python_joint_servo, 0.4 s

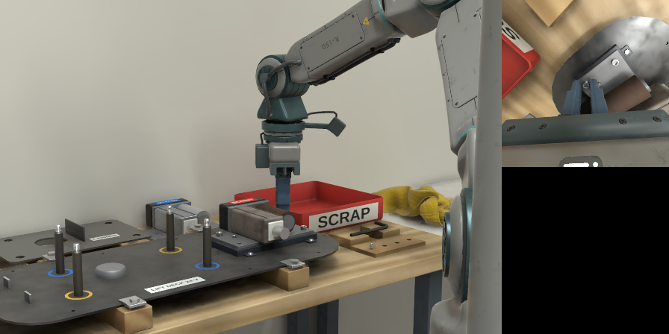R joints 39 44 48 88 145 -64 135, 615 -83 866, 0 0 -100, -88 47 0, 13. Torso joints 410. Camera -496 608 1192, 85 -49 -19, -49 -87 0
arm.servo_j([0.689, 0.767, 0.842, 1.544, 2.529, -1.112, 2.353])
arm.gripper.move(0.013)
torso.move(0.410)

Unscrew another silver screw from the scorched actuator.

arm.servo_j([0.645, 0.738, 0.763, 1.546, 2.586, -1.085, 2.747])
